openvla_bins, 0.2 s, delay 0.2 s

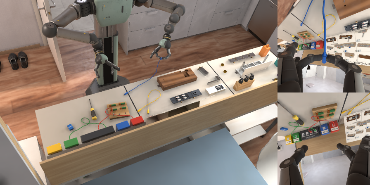R -239 -133 1810, 29 95 -12, 96 -28 10, 81, tips 0 -55 145, 23 101 131, 0 44 145, -23 101 130. L 167 -253 1886, -26 96 7, 96 26 -3, 7, tips 0 15 129, 23 -76 146, 0 -10 131, -23 -76 145. Base. Camera 1558, 7 -63 -77

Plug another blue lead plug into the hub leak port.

135 130 131 128 133 129 104 128 132 124 128 128 128 128 122 127 128 128 128 128 128 128 128 128 128 0 128 128 128 128 128 128 128 128 128 128 128 128 128 128 128
